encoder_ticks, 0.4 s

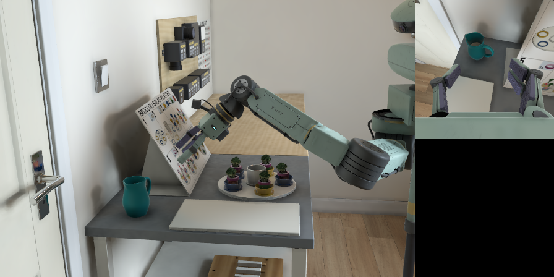R joints -67 98 66 108 110 78 -49, 831 118 161, 73 7 -68, 10 -99 1, 96. Torso joints 534. Base. Camera 647 1368 545, 9 -96 -26, -100 -8 -3
1280,3160,2796,3278,3295,2937,1494,96,534,0,0,2048

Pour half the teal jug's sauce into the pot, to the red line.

1496,3237,2908,2970,3364,3045,1330,96,533,0,0,2048
